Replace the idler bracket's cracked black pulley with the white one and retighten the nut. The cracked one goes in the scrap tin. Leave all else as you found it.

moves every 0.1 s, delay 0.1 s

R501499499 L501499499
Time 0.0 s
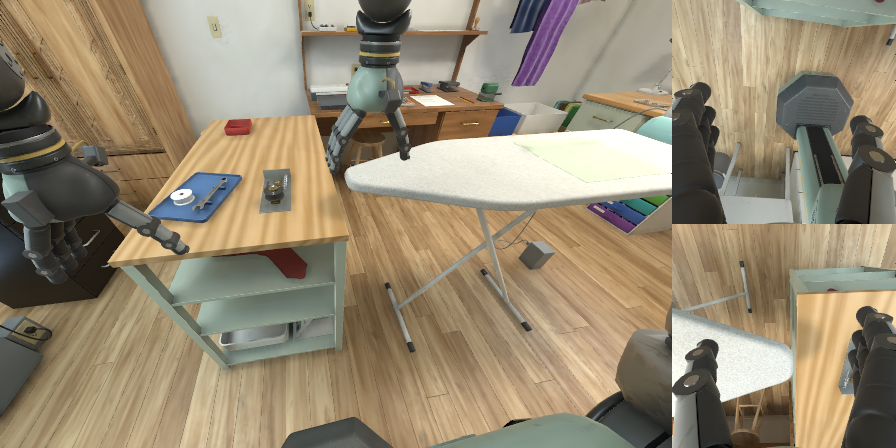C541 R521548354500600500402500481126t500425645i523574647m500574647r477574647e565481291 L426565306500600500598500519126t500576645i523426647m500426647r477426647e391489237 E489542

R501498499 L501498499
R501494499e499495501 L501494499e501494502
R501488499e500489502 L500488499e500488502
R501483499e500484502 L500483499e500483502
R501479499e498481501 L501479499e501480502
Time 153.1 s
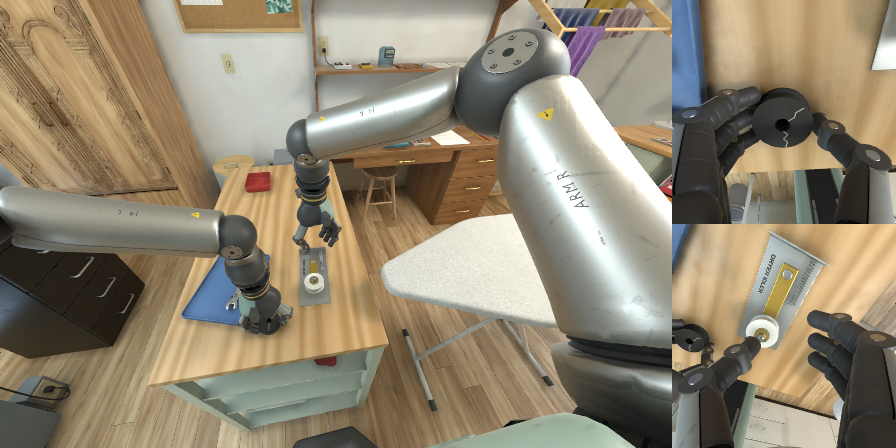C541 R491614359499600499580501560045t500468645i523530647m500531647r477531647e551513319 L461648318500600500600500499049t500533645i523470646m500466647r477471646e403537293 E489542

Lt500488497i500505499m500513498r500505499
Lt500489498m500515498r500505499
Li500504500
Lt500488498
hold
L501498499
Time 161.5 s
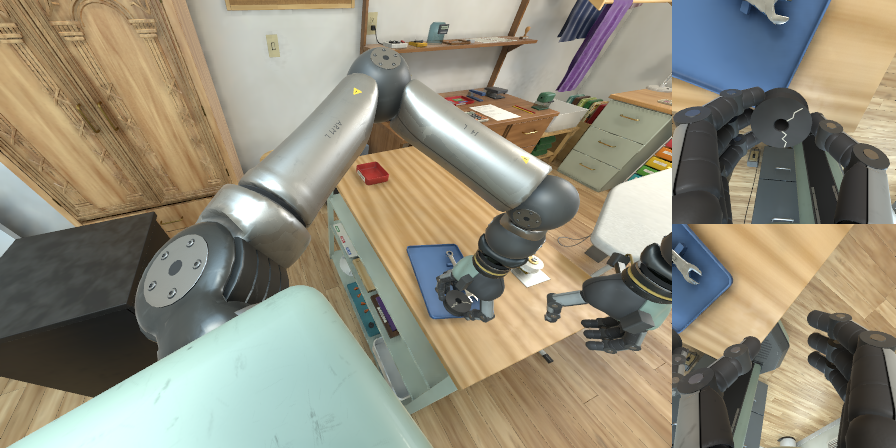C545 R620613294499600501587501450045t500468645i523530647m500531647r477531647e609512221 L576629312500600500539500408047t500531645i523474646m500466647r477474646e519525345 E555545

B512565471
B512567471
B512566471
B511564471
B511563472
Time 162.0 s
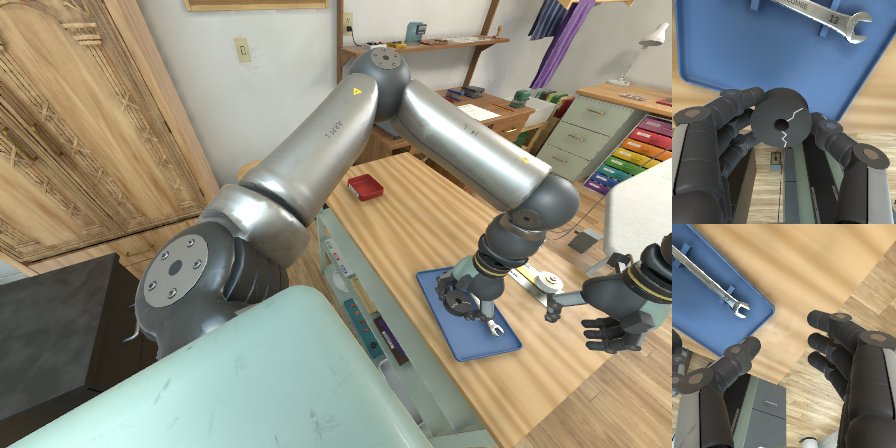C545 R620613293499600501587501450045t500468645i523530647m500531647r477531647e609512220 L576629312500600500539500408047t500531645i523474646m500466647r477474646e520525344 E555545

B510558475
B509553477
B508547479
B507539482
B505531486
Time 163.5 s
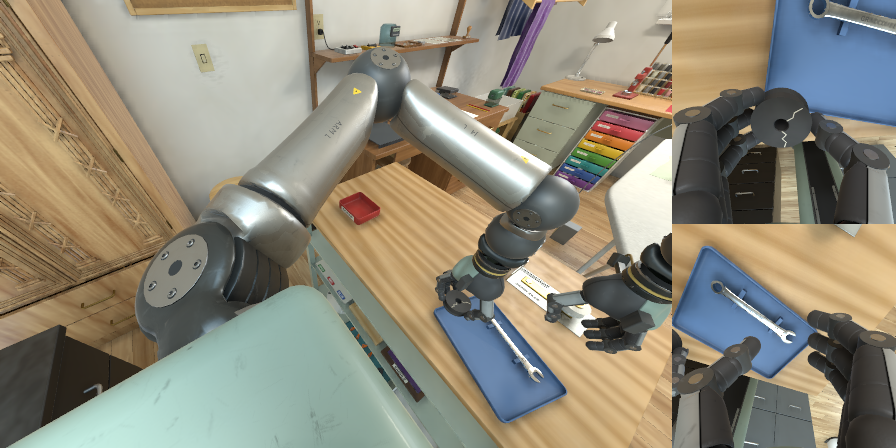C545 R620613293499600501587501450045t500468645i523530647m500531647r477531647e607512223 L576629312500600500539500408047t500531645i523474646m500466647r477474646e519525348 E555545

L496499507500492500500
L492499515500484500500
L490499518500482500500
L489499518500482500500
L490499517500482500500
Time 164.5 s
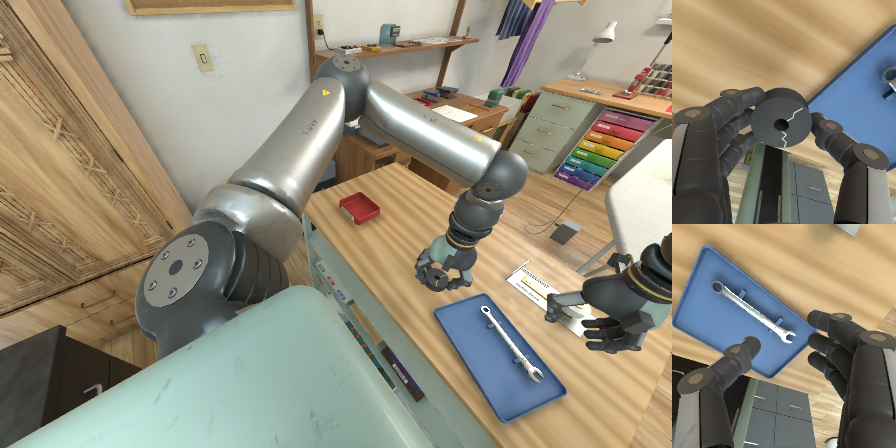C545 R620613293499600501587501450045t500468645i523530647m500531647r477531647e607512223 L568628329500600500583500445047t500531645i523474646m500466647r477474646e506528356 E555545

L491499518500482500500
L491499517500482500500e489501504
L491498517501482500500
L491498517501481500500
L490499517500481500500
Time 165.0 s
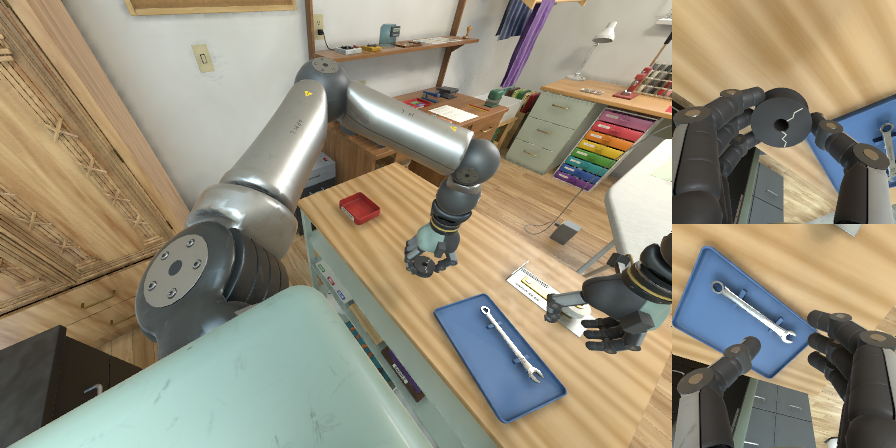C545 R620613293499600501587501450045t500468645i523530647m500531647r477531647e608512223 L563628339500600500597500477047t500531645i523474646m500466647r477474646e497530359 E555545

L490499517500482500500
L491498517500482500500
L491498517500482501500
L491499517500482501500
L491499517500482500500e490497501
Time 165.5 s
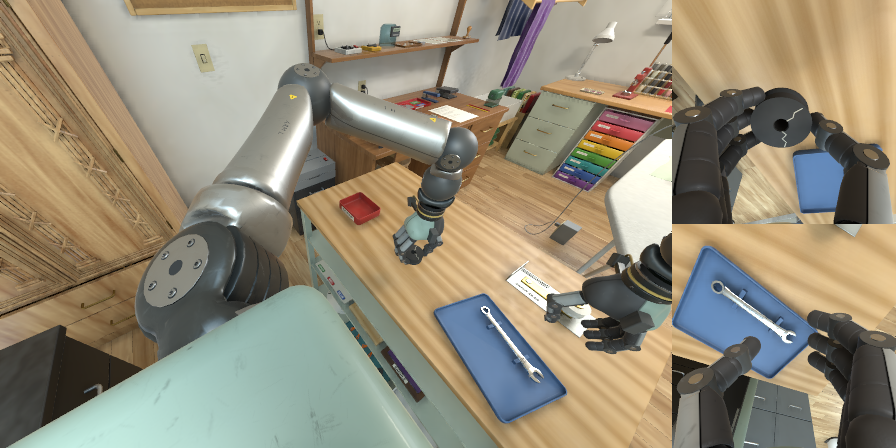C545 R620613293499600501587501450045t500468645i523530647m500531647r477531647e608512223 L558628349499600500599501512047t500531645i523474646m500466647r477474646e490532362 E555545

L490499517500482500500e491492499
L491498517501482500500e492496500
L491498517501482500500
L490498517500482500500
L491499517500481500500
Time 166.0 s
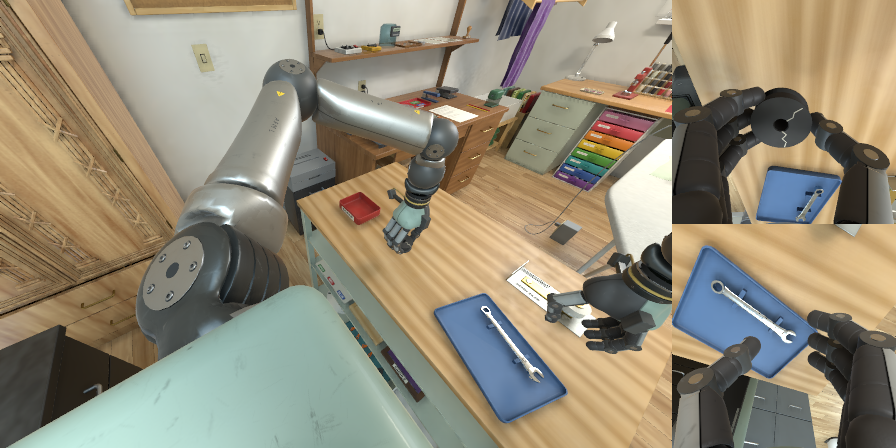C545 R620613293499600501587501450045t500468645i523530647m500531647r477531647e608512223 L553628360500600500589500545047t500531645i523474646m500466647r477474646e483531362 E555545

L492499516500483500500
L494498509500490500500
hold
hold
L501499498
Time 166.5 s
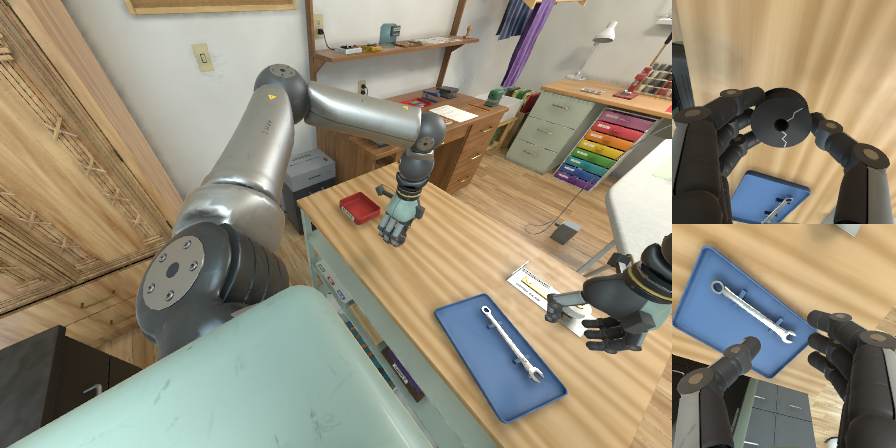C545 R620613293499600501587501450045t500468645i523530647m500531647r477531647e608512222 L550628365500600500578500562047t500531645i523474646m500466647r477474646e479533363 E555545

L500499500501499500500
L496499507500492500500
L492498514500485500500
L490499517500482500500
L490499517500482500500
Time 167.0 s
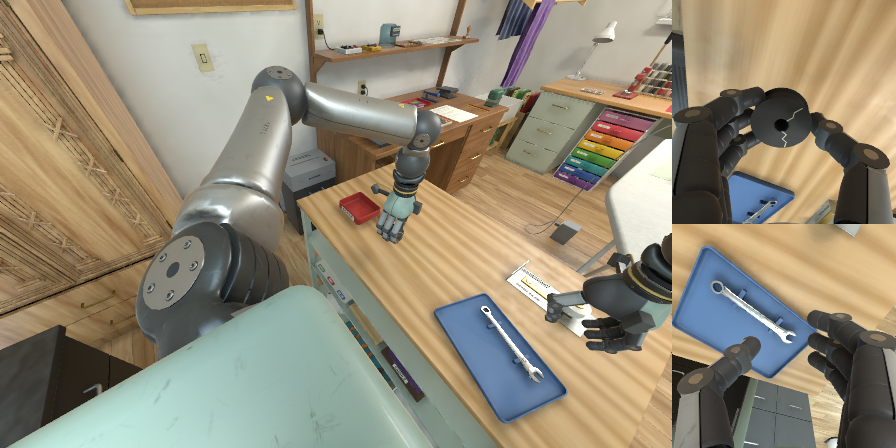C545 R620613293499600501587501450045t500468645i523530647m500531647r477531647e608512223 L548628370500600500568500573047t500531645i523474646m500466647r477474646e477534363 E555545

L491498517500482500500
L492498517500481500500e498500500
L491498517500481501500
L491498517500482500500
L491499517500482500500
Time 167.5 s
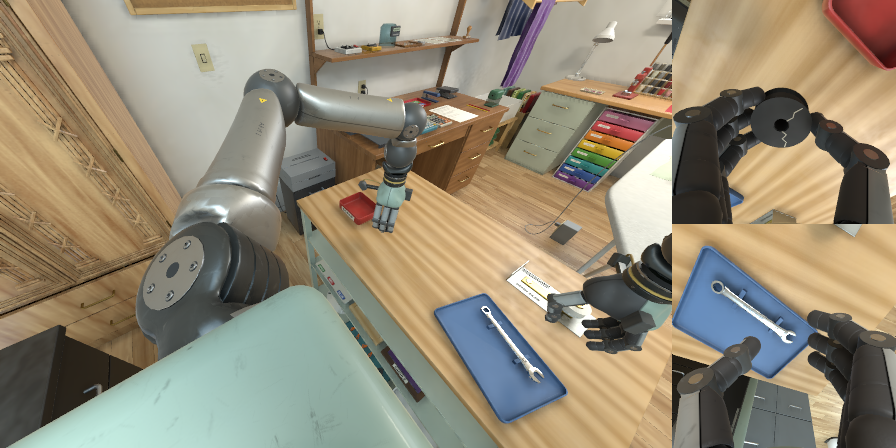C545 R620613293499600501587501450045t500468645i523530647m500531647r477531647e608512222 L542627380500600499538501593047t500531645i523474646m500466647r477474646e474535364 E555545

L490499517501482500500
L490498517501482500500
L491498517500482500500
L491498517500482500500
L491498517500481501500
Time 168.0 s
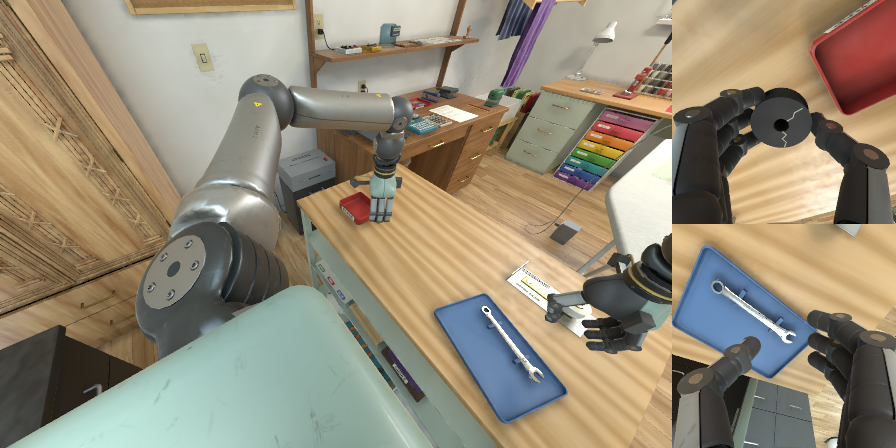C545 R620613293499600501587501450045t500468645i523530647m500531647r477531647e608512222 L537627390500600500504500600047t500531645i523474646m500466647r477474646e471537364 E555545

L491498517500481500500
L491499517500482500500
L490499517500482500500
L491498517500482500500
L491498517500482500500e506498500
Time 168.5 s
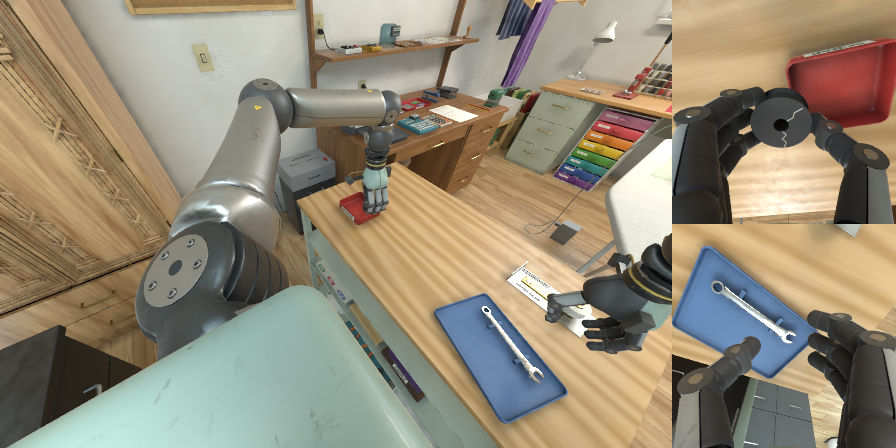C545 R620613293499600501587501450045t500468645i523530647m500531647r477531647e608512222 L532627400500600499469501595047t500531645i523474646m500466647r477474646e470539364 E555545

L490500518501482501500
L489504520501485500500
L488509522500489500500
L489511520500494500500
L493509515
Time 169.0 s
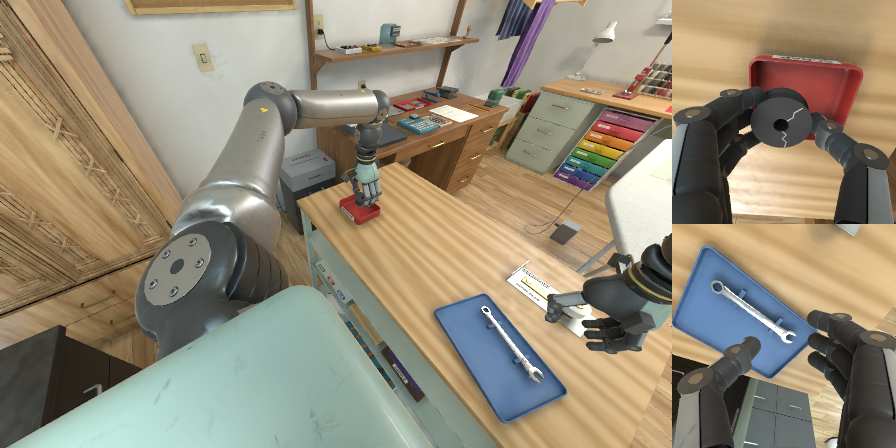C545 R620613293499600501587501450045t500468645i523530647m500531647r477531647e608512222 L526630412500600499444500583047t500531645i523474646m500466647r477474646e472540364 E555545

L496505507
Lr500504499
hold
hold
hold
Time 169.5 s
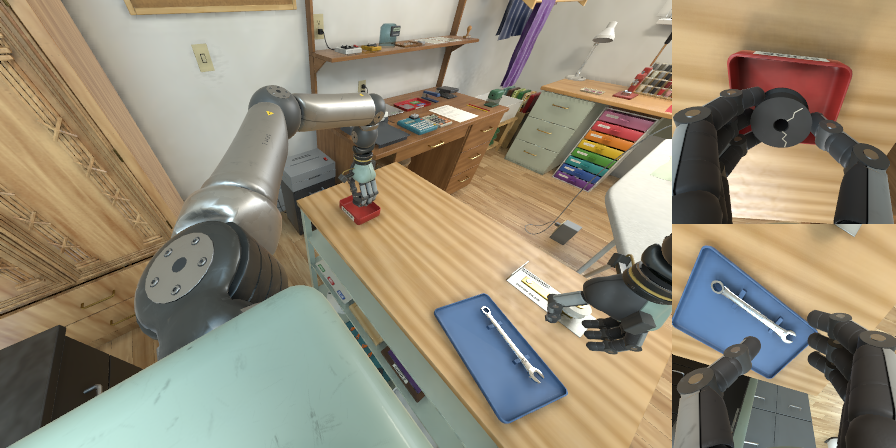C545 R620613293499600501587501450045t500468645i523530647m500531647r477531647e608512222 L525633415500600500444500583047t500531645i523474646m500466647r477474646e474541365 E555545

hold
L500498498
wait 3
L500507500500501500500
L500515502500502500500
L500518502
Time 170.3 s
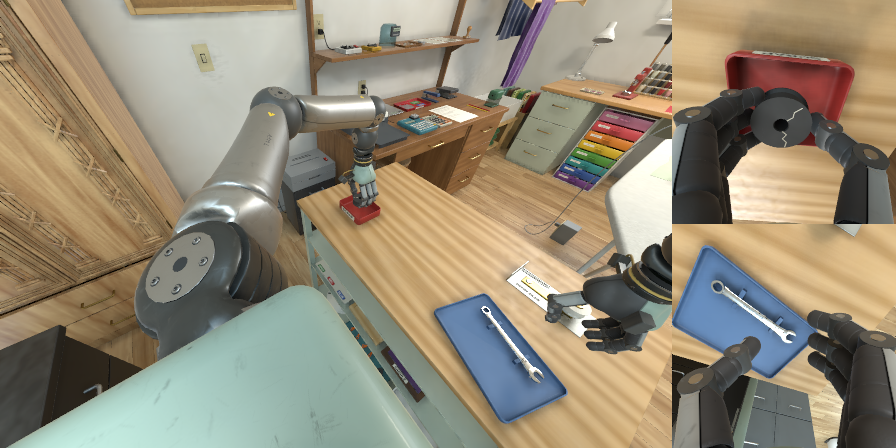C545 R620613293499600501587501450045t500468645i523530647m500531647r477531647e608512222 L525635416500600500444500583047t500531645i523474646m500466647r477474646e474542365 E555545

L500517500
L500513498
L500510498
L500506498
hold
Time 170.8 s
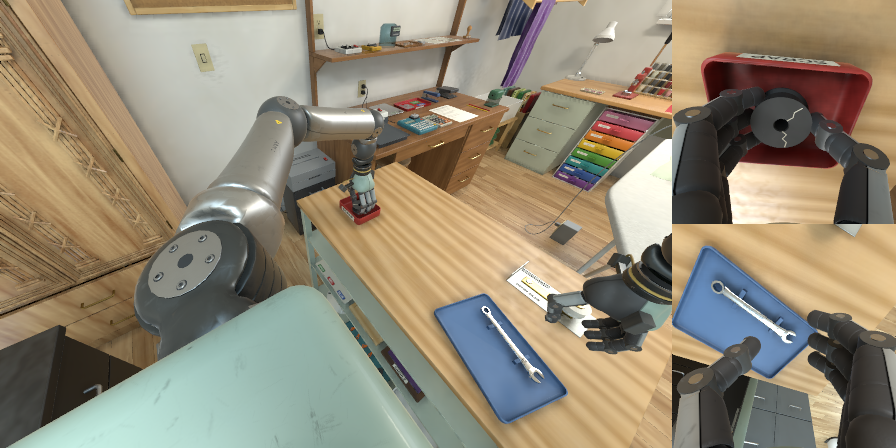C545 R620613293499600501587501450045t500468645i523530647m500531647r477531647e608512222 L525643416500600500445500584047t500531645i523474646m500466647r477474646e476546365 E555545

hold
hold
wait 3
L499501499
L500502499
L500502499
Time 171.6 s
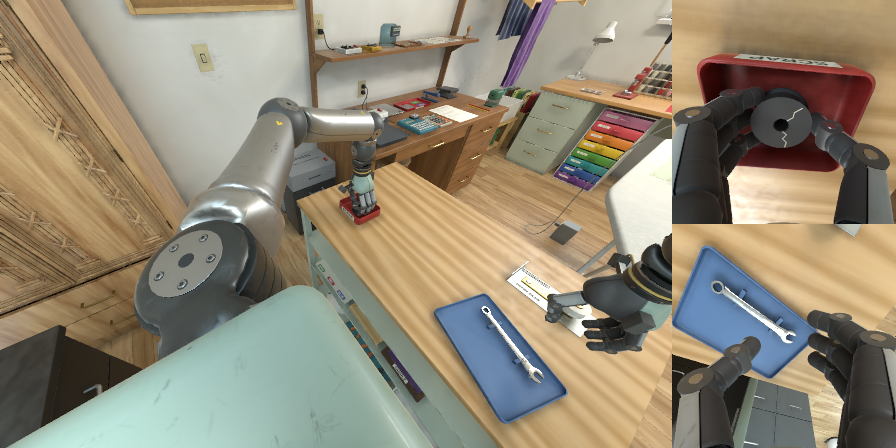C545 R620613293499600501587501450045t500468645i523530647m500531647r477531647e608512222 L525644416500600500445500584047t500531645i523474646m500466647r477474646e477547365 E555545

L500502499
L499503498
L499502498
L499498498
hold
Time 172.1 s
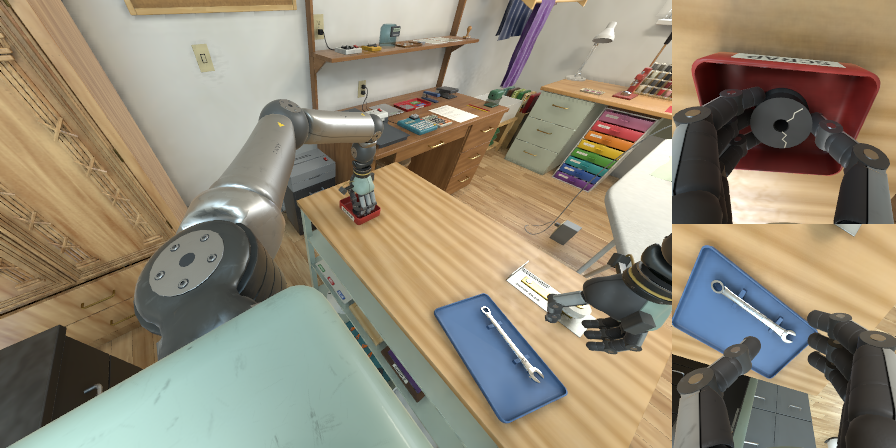C545 R620613293499600501587501450045t500468645i523530647m500531647r477531647e608512223 L525645417500600500445500584047t500531645i523474646m500466647r477474646e477547365 E555545

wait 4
Lt500493499i500502500m500509499r500502500
Lt500499500i500501500m500502500r500501500
Lt500501500i500499500m500499500r500499500
hold
Lt500501500i500498500m500499500r500499500
Lm500499500r500499500
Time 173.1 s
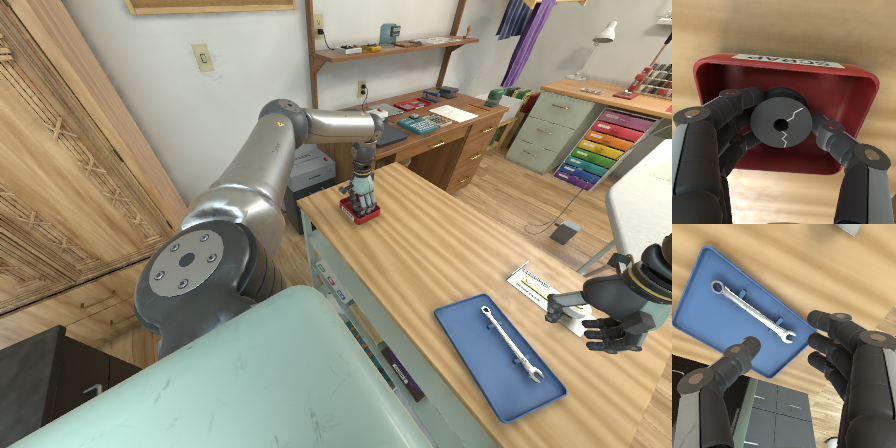C545 R620613293499600501587501450045t500468645i523530647m500531647r477531647e608512222 L525645416500600500445500584052t500533645i523472646m500464647r477473646e477547365 E555545

Lt500504500i500496500m500496500r500495500
Lt500508499i500491500m500494499r500490500
Lt500506500m500496499
hold
Li500497501m500501500r500497500
Lm500502500
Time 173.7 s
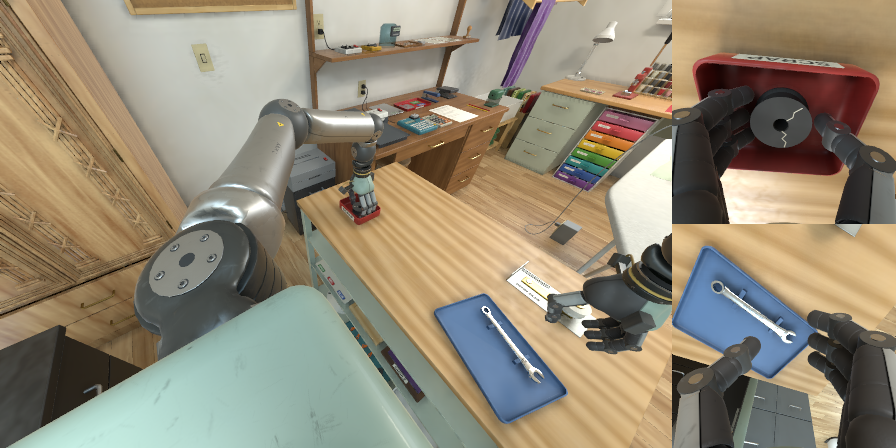C545 R620613293499600501587501450045t500468645i523530647m500531647r477531647e608512222 L525645416500600500445500584062t500539645i523464646m500459646r477463646e477547365 E555545

L499494498m500503500
L499483498
L500473496t500503500i500497500m500499500r500497500
L501469491t500507500i500493500m500495500r500493500
L500469483t500510500i500490500m500491500r500490500
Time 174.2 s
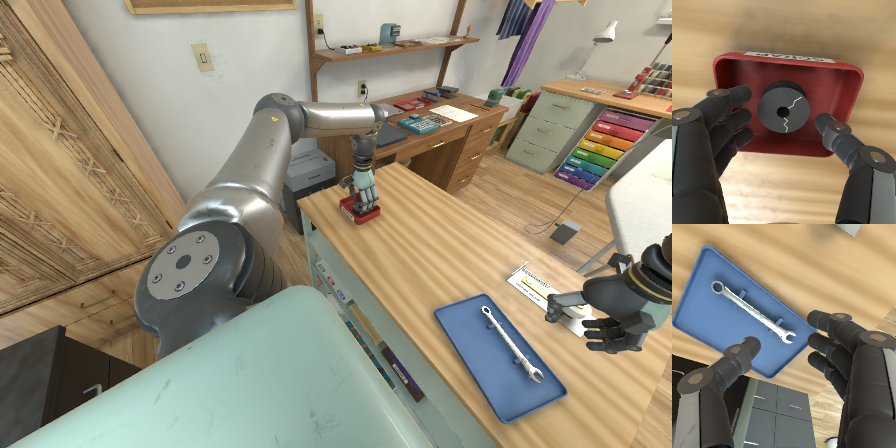C545 R620613293499600501587501450045t500468645i523530647m500531647r477531647e608512222 L525637416500600500445500584062t500541645i523461647m500461647r477461646e475545365 E555545

L501469473
L501468467e481483496
L501469466500501500500e486482496
L501472469e490484496
L501480477e495488497
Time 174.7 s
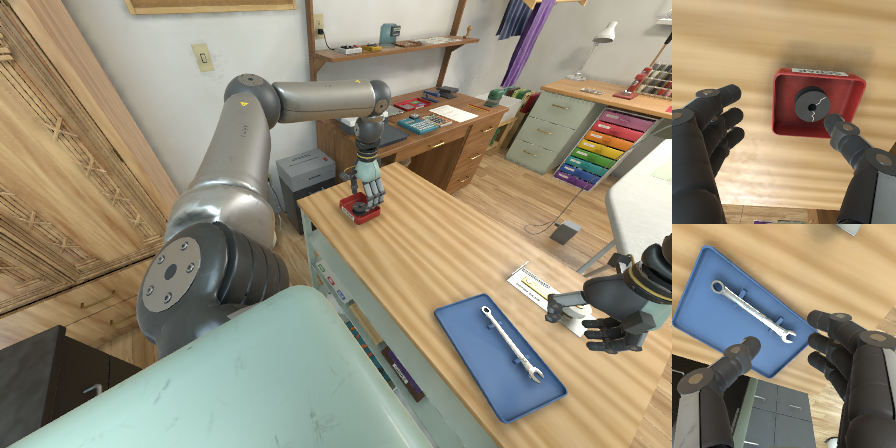C545 R620613293499600501587501450045t500468645i523530647m500531647r477531647e608512222 L526621401500600500446500584079t500549645i523452647m500453647r477452646e465537363 E555545

L500488485e499492498
L500494493e501496499
L500497497e502499500
Le504501501
hold
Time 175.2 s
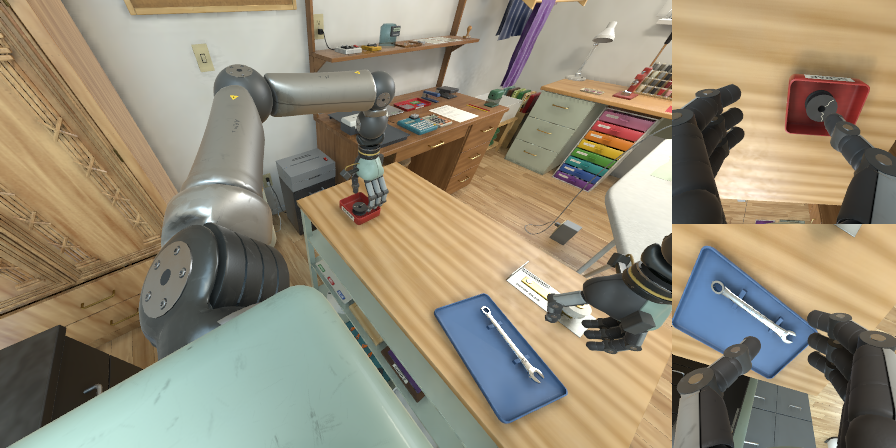C545 R620613293499600501587501450045t500468645i523530647m500531647r477531647e608512222 L527617396500600500446500584079t500549645i523452647m500453647r477452646e462533362 E555545

L500499499
hold
hold
hold
hold
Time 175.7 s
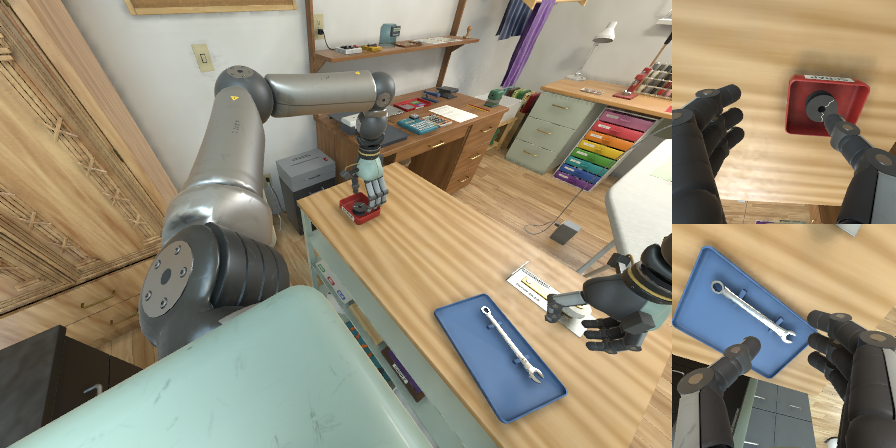C545 R620613293499600501587501450045t500468645i523530647m500531647r477531647e608512222 L527617396500600500446500584079t500549645i523452647m500453647r477452646e462533362 E555545

hold
hold
hold
hold
hold
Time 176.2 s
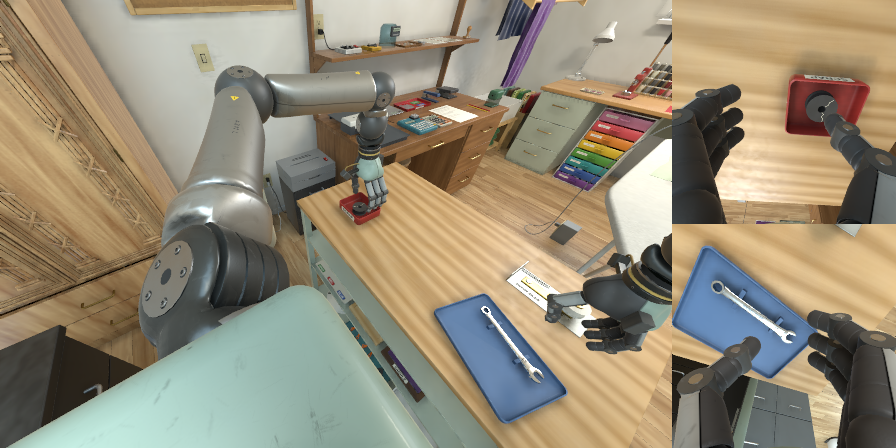C545 R620613293499600501587501450045t500468645i523530647m500531647r477531647e608512222 L527617396500600500446500584079t500549645i523452647m500453647r477452646e462533362 E555545

done
